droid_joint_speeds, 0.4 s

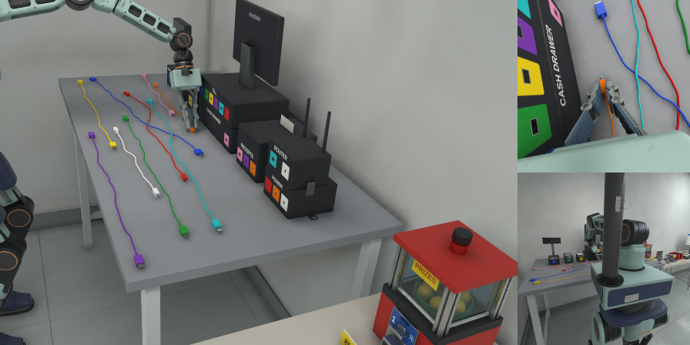R joints -17 73 -23 50 -5 58 92, 717 -38 877, 8 -43 -90, -98 -18 -1, 12. Torso joints 419. Base. Camera 477 -1668 1547, 26 85 -46, 96 -25 8

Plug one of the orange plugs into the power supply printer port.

[0.01, -0.30, 0.02, 0.34, -0.07, -0.19, -0.30, 1.00, 0.000, 0.000, 0.000, 0.000]
